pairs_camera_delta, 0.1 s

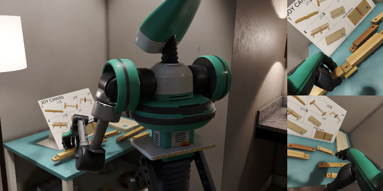R -110 95 1630, -1 97 23, -44 -21 87, 96, tips 15 -12 123, 21 106 124, 4 106 125, -13 107 122, -28 104 102. L -358 281 1517, 0 96 27, 66 20 -72, 22, tips 17 -26 124, 20 -64 126, 5 -62 125, -12 -59 122, -28 -59 109. Base. Camera 676, 1 -97 -23

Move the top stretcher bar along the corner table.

L: position x=+1 y=+13 z=+4 rotation rx=+0.1 ry=+0.0 rz=-0.1 grip=-15 thumb thumb_x=-1 thumb_y=-29 thumb_z=-10 index index_x=+0 index_y=+18 index_z=-6 middle middle_x=+0 middle_y=+6 middle_z=-3 ring ring_x=+1 ring_y=+5 ring_z=-1 little little_x=+0 little_y=+0 little_z=+0
